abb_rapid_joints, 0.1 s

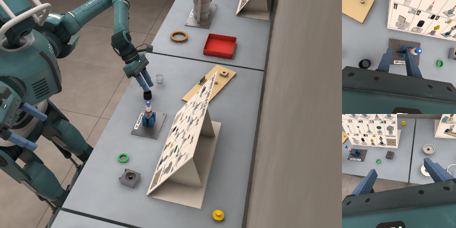R joints 70 127 -22 139 -54 64 11, 285 -323 343, 72 17 -67, 29 -95 8, 110. L joints 118 55 -113 130 -109 61 76, 452 161 149, 54 -19 -82, -13 -98 14, 32. Torso joints 360. Base. Camera 818 -903 1092, -18 69 -70, 97 25 1
T_ROB_R: MoveAbsJ [69.6,127.1,-21.8,139.2,-53.5,63.8,10.9], vmax, fine, tool0;
T_ROB_R: g_MoveTo 110.0;
T_ROB_L: MoveAbsJ [117.5,55.2,-113.1,129.9,-108.6,60.6,76.3], vmax, fine, tool0;
T_ROB_L: g_MoveTo 31.7;
Set_torso [359.7];
Set_base [0.0,0.0,0.0];

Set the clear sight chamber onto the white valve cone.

T_ROB_R: MoveAbsJ [69.7,127.1,-22.0,139.4,-53.7,63.7,10.9], vmax, fine, tool0;
T_ROB_L: MoveAbsJ [118.7,60.3,-113.4,124.6,-96.0,65.4,73.7], vmax, fine, tool0;
T_ROB_L: g_MoveTo 57.7;
Set_base [0.0,0.1,0.0];
